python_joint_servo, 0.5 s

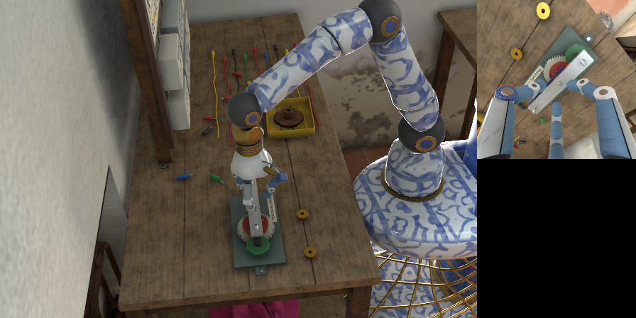R joints 11 18 25 99 -8 66 12, 486 72 134, -2 0 -100, 100 8 -2, 40, tips 0 -28 146, 24 14 146, -24 14 146. Torso joints 399. Base. Camera 605 931 1037, -8 -74 -67, -98 18 -8
arm.servo_j([0.195, 0.311, 0.437, 1.730, -0.132, 1.155, 0.202])
arm.gripper.move(0.040)
arm.move_thumb(0.000, -0.028, 0.146)
arm.move_index(0.024, 0.014, 0.146)
arm.move_middle(-0.024, 0.014, 0.146)
torso.move(0.399)
base.move(0.000, 0.000, 0.000)

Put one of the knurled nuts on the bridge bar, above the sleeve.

arm.servo_j([0.212, 0.222, 0.570, 1.902, -0.124, 1.072, -0.332])
arm.gripper.move(0.041)
arm.move_thumb(0.000, -0.029, 0.146)
arm.move_index(0.025, 0.014, 0.146)
arm.move_middle(-0.025, 0.014, 0.146)
